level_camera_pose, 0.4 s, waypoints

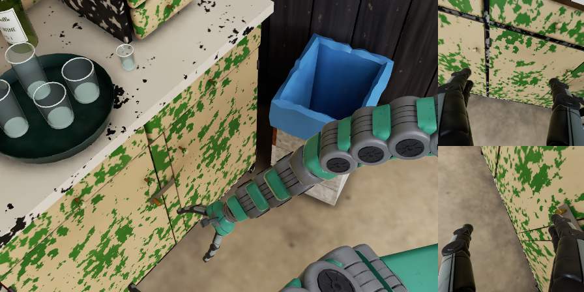R -128 1334 619, -68 73 -5, -44 -35 83, 126, tips 0 -75 146, 12 74 146, -12 74 147. L -284 1118 325, -69 38 61, 60 -17 78, 126, tips 0 75 145, 12 -74 147, -12 -74 147. Camera 1854, -4 82 57, 100 5 0
R468833405432573495456465583126t500500500i500500500m500500500 L429780331431538561560483578126t500500500i500500500m500500500

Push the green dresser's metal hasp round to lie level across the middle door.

R470833403432573494456466583126
